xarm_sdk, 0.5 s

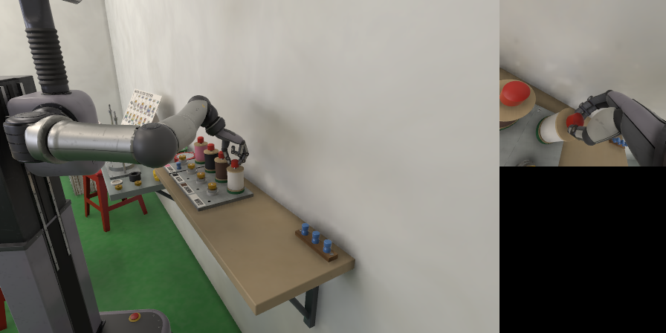R 507 63 116, 1 -2 -100, 100 5 1, 18, tips 13 25 104, 19 55 105, 6 55 105, -9 36 47. Base. Camera 491 -835 462, 7 92 -38, 100 -7 -1
arm.set_servo_cartesian([506.9, 62.9, 115.8, 179.2, 1.3, 93.0])
arm.set_gripper_position(188)
arm.move_thumb(13.4, 24.5, 104.3)
arm.move_index(19.5, 55.1, 104.8)
arm.move_middle(5.7, 54.9, 104.8)
arm.move_ring(-9.1, 36.4, 47.3)
base.move(0.0, 0.0, 0.0)

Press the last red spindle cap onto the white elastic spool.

arm.set_servo_cartesian([505.9, 62.0, 104.6, 179.8, 1.6, 93.0])
arm.set_gripper_position(33)
arm.move_thumb(16.7, 54.6, 91.1)
arm.move_index(17.5, 40.2, 99.8)
arm.move_middle(4.7, 38.9, 97.9)
arm.move_ring(-9.1, 36.4, 47.4)
